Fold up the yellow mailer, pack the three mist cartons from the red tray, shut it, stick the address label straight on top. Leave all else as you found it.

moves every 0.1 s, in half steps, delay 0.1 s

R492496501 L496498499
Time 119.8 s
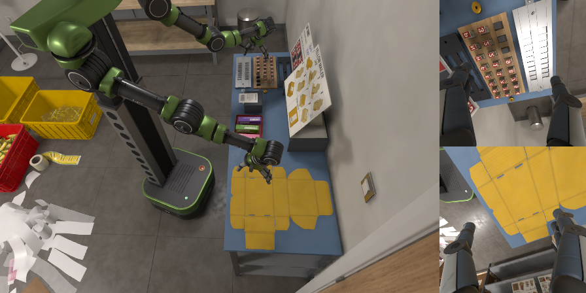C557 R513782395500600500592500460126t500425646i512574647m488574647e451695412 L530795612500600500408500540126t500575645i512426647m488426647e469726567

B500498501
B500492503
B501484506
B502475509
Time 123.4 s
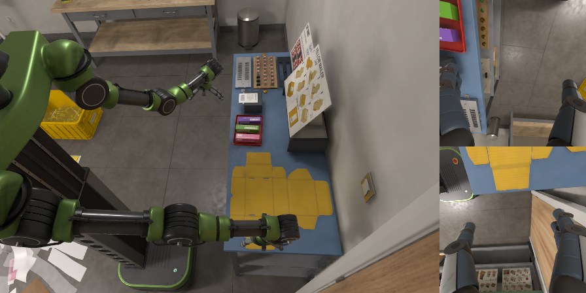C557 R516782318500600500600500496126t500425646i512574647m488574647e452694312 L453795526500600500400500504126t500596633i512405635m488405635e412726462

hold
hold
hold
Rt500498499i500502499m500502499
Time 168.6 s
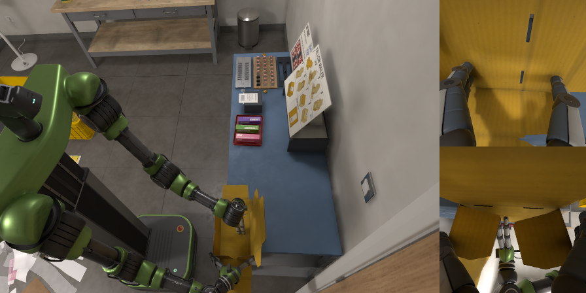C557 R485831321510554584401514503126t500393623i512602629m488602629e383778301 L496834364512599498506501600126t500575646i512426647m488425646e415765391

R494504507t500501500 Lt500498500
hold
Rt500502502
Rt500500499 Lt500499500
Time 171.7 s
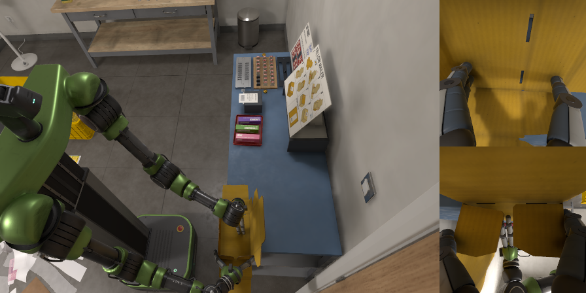C557 R487829320510554584401510505126t500399628i512581643m488586639e384778300 L496834364512599498506501600126t500575645i512426646m488425646e415765391

Ri500495502
R498502508500496502500t499512507i500493503 Li500503501
Rt499508505i500491504
Rt499506504i500491504 L495516503506498499500
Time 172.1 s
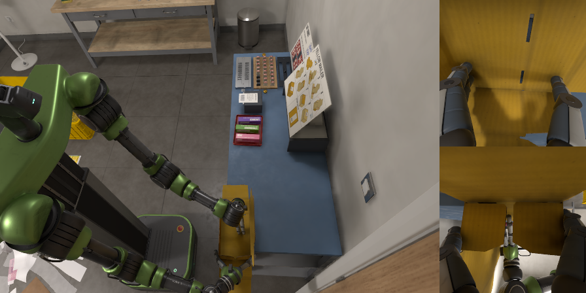C557 R487829320511554584401511506126t500408635i512580643m488585640e384778300 L496834364512599498506501600126t500576645i512426647m488425646e415765391

Rt499505503i501492503
Li500503502
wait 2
Rt500502501i500500501m500501500
R499502506i500503499m500492505
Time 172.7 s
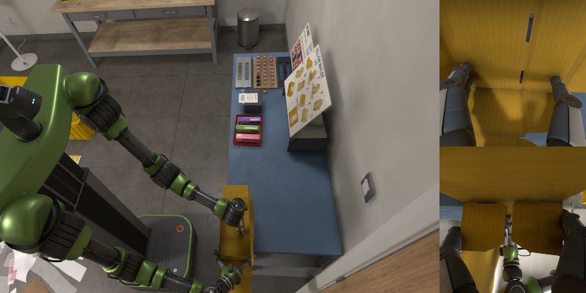C557 R487829320510554584401510505126t500408635i512578644m488585640e384778300 L496834364512599498506501600126t500575645i512426647m488425646e415765391

Rt500502501m500489507 Lt500499500i500503501
R499500504t500499499m500492504 Lt500499500
Rt500505503i500494503m500499500 Lt500501500
Rt500507504m500500499 Lt500501500
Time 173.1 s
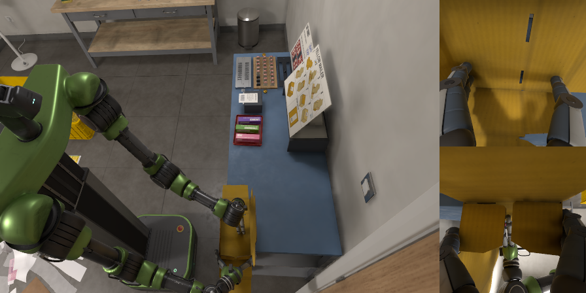C557 R487829320509554584401510505126t500405632i512581643m488582643e385778300 L496834364512599498506501600126t500575645i512425646m488425646e415765391

Rt500508505m500501499
R499500504m500499500
hold
hold
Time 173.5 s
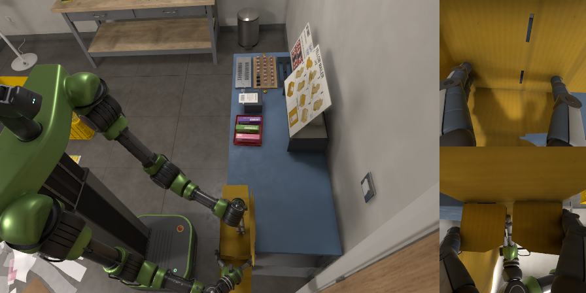C557 R487829320509554584401510505126t500408634i512580644m488582641e385778300 L496834364512599498506501600126t500576645i512426646m488425646e415765391

hold
R498500518 L496512518t500503498i500500499m500498499
R498500534 L496508534
R497500555500500500500 L496508552506500499500t500503498i500500499m500498499
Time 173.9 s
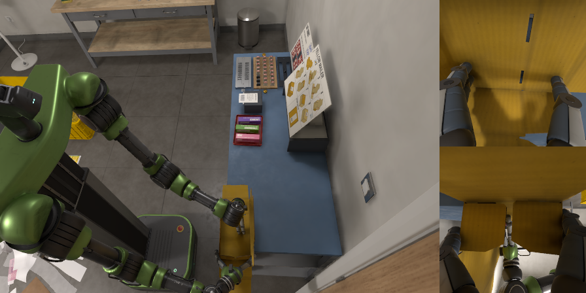C557 R487829320510554584401510505126t500408634i512579644m488581642e385778300 L496834364512599498506501600126t500576645i512425646m488425646e415765391

R496500569 L497506565t500502499i500501501
R497500575500502500500 L498506569504502499500t500499500i500500501
R497500575 L498506569504502499500t500495502i500503501m500503501
R498500569 L499506564t500491503i500506502m500506502
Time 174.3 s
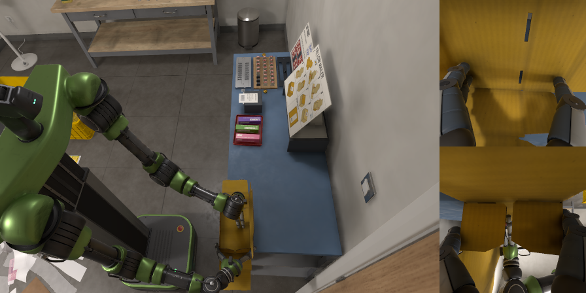C557 R487829329510554584401510505126t500408634i512579644m488581641e382779302 L496834373512599499506500600126t500579643i512423645m488423645e412768395

R496502559 L499504555t500490504i500508503m500507503
R499500541 L497500536t500495502i500505502m500503501
L497492520t500499501i500504502m500499500
Rt500503502i500494502 L498478508t500502500i500502501m500498499
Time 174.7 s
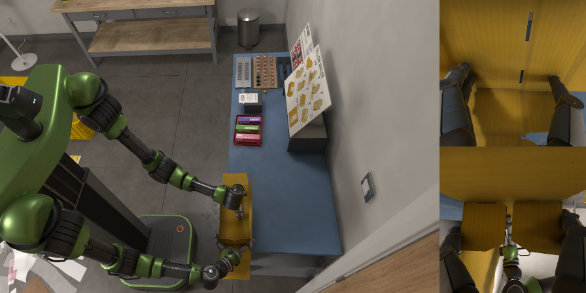C557 R486829338510554584401510506126t500409634i512579644m488581641e380779304 L497834382512599499507500600126t500572646i512424645m488429647e410770400

L497460505t500503499i500500501m500497499
R498500501500502500500t500504502m500497502 L491434510t500504499i500498500m500497499
Rt500505503i500495502m500496502 L482416516t500504498i500497499m500496498
Rt500506504i500493503m500494503 L473404528m500497499
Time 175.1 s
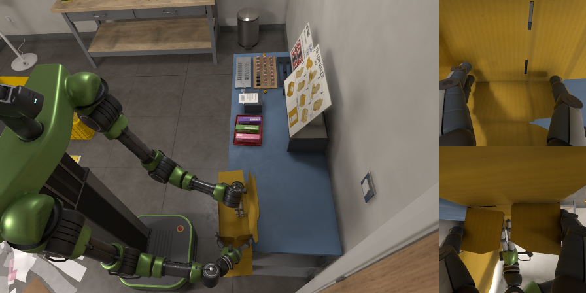C557 R487829340510554584401510506126t500410636i512576645m488581642e380779304 L496829384512599501507499600126t500575645i512425646m488426646e409771400

Rt500506504i500494503m500494503 L469404534t500502499
Rt500498499i500495500m500502500 L477432529
Rt500504503i500489499m500495502
Rt500507505m500487502
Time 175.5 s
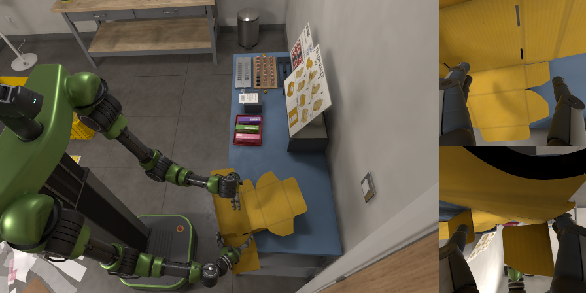C557 R486829340511554584401510506126t500416639i512569648m488576645e380779304 L492813388513599501507499600126t500578644i512423645m488423645e405773403

Ri500490500m500491502
Rt500509504i500495500m500488501 L498498500
Rt500510502m500489500
Rt500511501i500498500m500501500 L498498501
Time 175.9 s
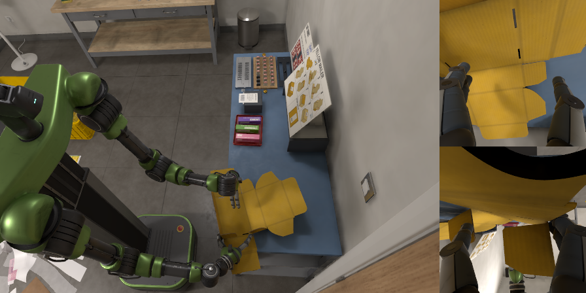C557 R487829340511554584401510507121t500423644i512557647m488566647e380779304 L492812389512599501507498600126t500578644i512423645m488423645e405773403

Rt500513501i500499500m500504500
Rt500512500
R496498499500498500500t500505502i500494501m500490501 L496498501
R496496499t500511502i500488500m500481501
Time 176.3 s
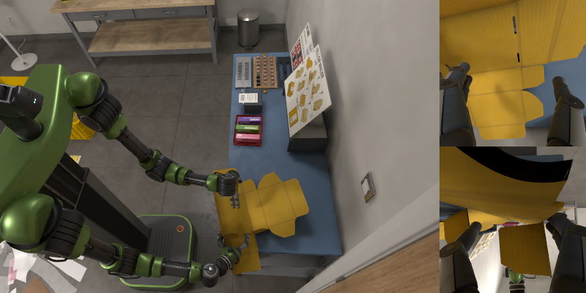C557 R487829340511554584401510506105t500439646i512556647m488565647e380779304 L492812389512599501507498600126t500578644i512423645m488423645e405773403

R496496501498498500500t500503500i500501500m500496500
Rt500500498m500504499
Rt500497499i500504500m500500499
Rt500499499i500503499m500499499
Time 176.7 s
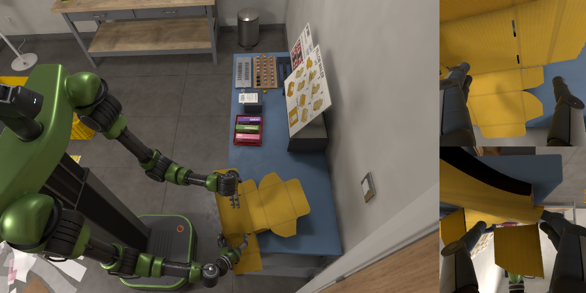C557 R486829340510554583401510505093t500444646i512553647m488556647e380779305 L491812389512599501507498600126t500578644i512423645m488423645e404773403

hold
Ri500502500
hold
R496498499 L498498500
R497498497
hold
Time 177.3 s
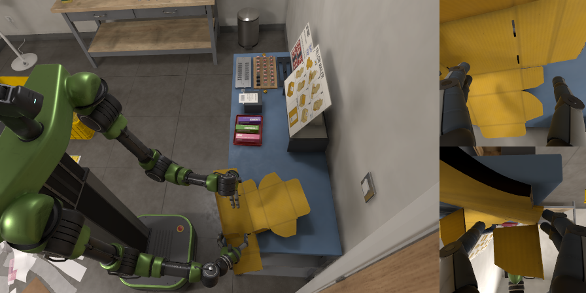C557 R486829340510555583401510505095t500443645i512556647m488555646e379779305 L491812389512599501507498600126t500578644i512423645m488423645e404773403

hold
L498500500
hold
hold
Rt500495500i500505500m500505500 L499522506499482496500t500504497i500496497m500496497
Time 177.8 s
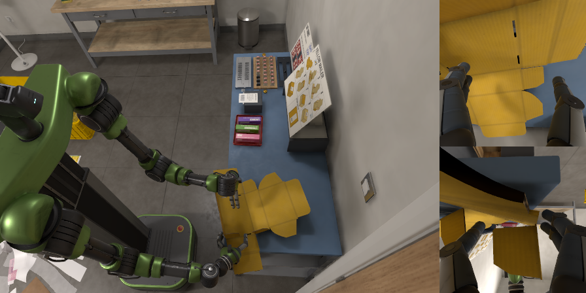C557 R486829339510555583401510505095t500443645i512556647m488555646e379779304 L491812389512599501507498600126t500578644i512423645m488423645e404773403

Rt500487500i500513500m500514500 L500546510497464493500t500513491i500487491m500487491
Rt500479498i500520498m500521498 L499566512497456493500t500514490i500486490m500486490
Rt500479496i500520495m500520496 L500572510499462496500
Rm500513496 L501572506500476502500
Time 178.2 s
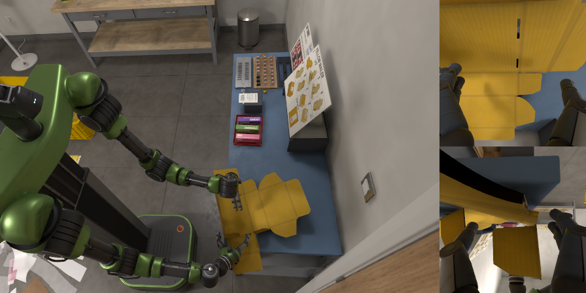C557 R486829339510555583401510505126t500427645i512572646m488572646e379779304 L492820390515599502489499599126t500590636i512412637m488412637e405773403

L499570504499488506500
R497498497 L500560502499496506500
R497496495 L498550501
R496496491 L498538501
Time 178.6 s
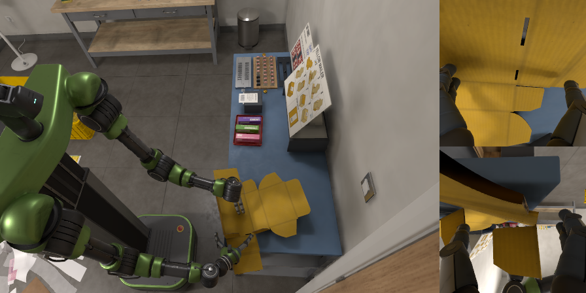C557 R486829339510555583401510505126t500417642i512581642m488581643e379779304 L492831391512599503481499598126t500593633i512409635m488409635e407772403

R496494489 L498528501
R496492483 L498524501
R497490479 L500520500
R499486469 L498514500
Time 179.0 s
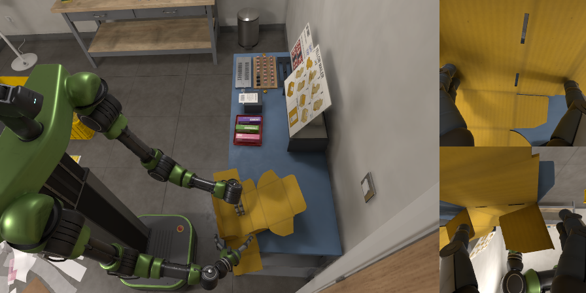C557 R486828337510555583401510505126t500417642i512581642m488581643e379779304 L492836391512599503481499598126t500593633i512408635m488409635e408771402

R503482460
R509476447 L498508501
R517470436
R528460426
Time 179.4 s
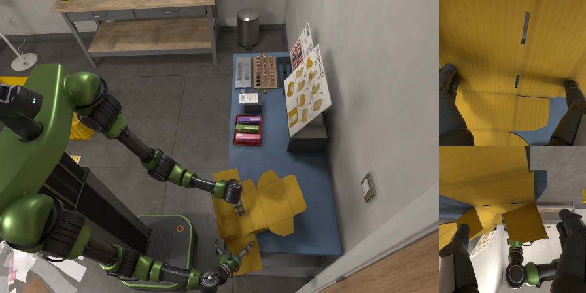C557 R486825330510555583401510505126t500417642i512581642m488581643e380779303 L492837391512599502481501598126t500593633i512408634m488409635e408771403

R534456426
R528464445
Lt500499501
hold
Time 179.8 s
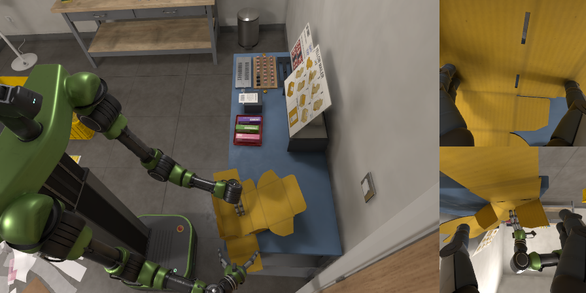C557 R491819319510554583401510505126t500417642i512581642m488581643e386778300 L492837391512599502481501598126t500594633i512408634m488409635e408771403

Li500500501
hold
Lt500499501
hold
Lt500499501i500502501
R500500502
Li500503502
Li500503502
hold
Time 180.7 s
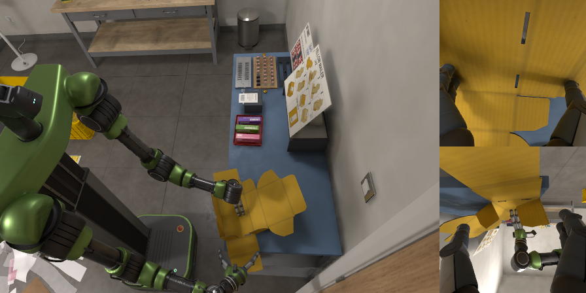C557 R492818318510555583401510505126t500417642i512581642m488581643e387778299 L492837391512599502481500598126t500593634i512407634m488408635e408771403

hold
R509492504512506517500 L500506498502504500500i500503502
R519486507525514535500 L503506495502508500500
R527480508532520549500 L506506491502512500500t500498501i500504502
R527478508535522553500 L509506490502514500500
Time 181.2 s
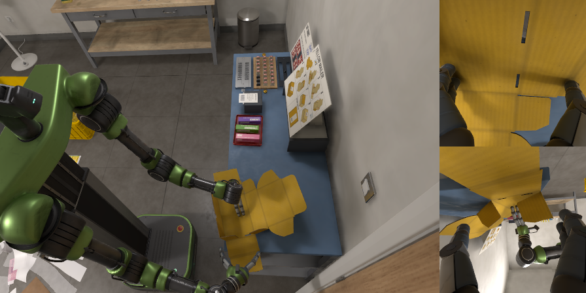C557 R493817319508549587401498510126t500417642i512581642m488581643e389777299 L492837390512599502483500599126t500594633i512408634m488408635e408771402

R526478510535522553500 L509506488502518500500i500503502
R524478510536522554500 L511508486504520501500
R526478510536522554500 L510508484504520501500i500501501
R524478510536520554500 L510508484504520501500i500501501
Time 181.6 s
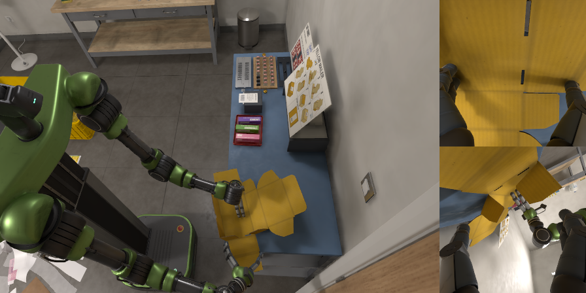C557 R498813321507532595408465518126t500417642i512581642m488581643e396775297 L495837389512599500492501600126t500594633i512409635m488408635e409771402

R526478510535520553500 L510508484504518501500
R524478510535520553500 L510508484504518499500t500497502i500500501
R524478510535522553500 L508508485504516499500
R524478512535522553500 L505506487502514499500
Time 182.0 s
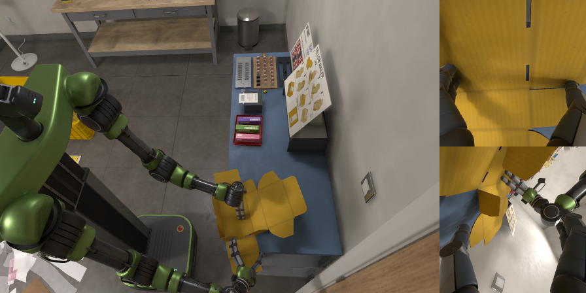C557 R502809322511514598426435518126t500417642i512581642m488581643e401773295 L497837386512599499502500600126t500593633i512408634m488408635e410770401

R524478512535522553500 L502506492502510500500
R522480511533520551500
R517486508525514535500
R509492504514508520500
